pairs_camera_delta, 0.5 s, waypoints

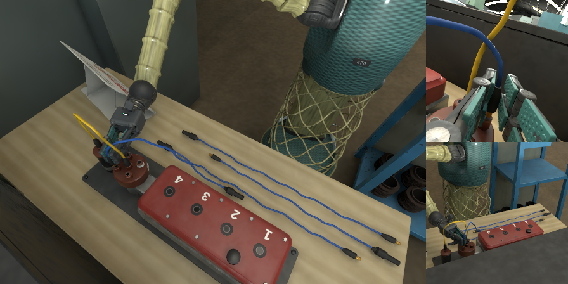R -280 32 631, -22 83 -52, -98 -18 12, 15. Camera 1566, 1 -59 -81

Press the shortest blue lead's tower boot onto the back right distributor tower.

position x=+1 y=+7 z=+9 grip=-7
